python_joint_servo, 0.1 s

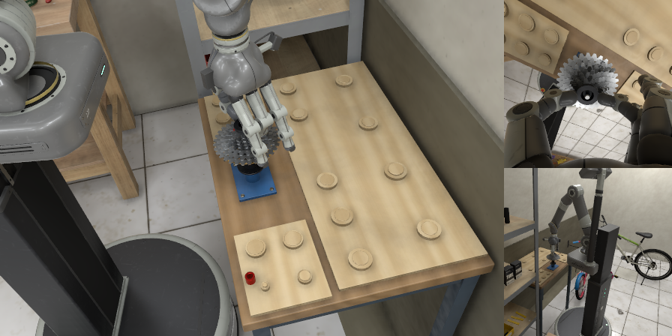R joints -17 17 -15 135 1 33 39, 429 18 961, 0 0 -100, 60 -80 0, 32, tips 0 -30 158, 30 96 176, 0 26 160, -30 94 176. Torso joints 821. Base. Camera 507 -669 1567, -8 68 -73, 99 0 -11
arm.servo_j([-0.290, 0.301, -0.259, 2.358, 0.010, 0.579, 0.689])
arm.gripper.move(0.032)
arm.move_thumb(0.000, -0.030, 0.158)
arm.move_index(0.030, 0.096, 0.176)
arm.move_middle(0.000, 0.026, 0.160)
arm.move_ring(-0.030, 0.094, 0.176)
torso.move(0.821)
base.move(0.000, 0.000, 0.000)

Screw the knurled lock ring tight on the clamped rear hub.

arm.servo_j([-0.393, 0.311, -0.374, 2.360, 0.085, 0.585, 1.102])
arm.gripper.move(0.017)
arm.move_thumb(0.000, -0.023, 0.155)
arm.move_middle(0.000, 0.016, 0.156)
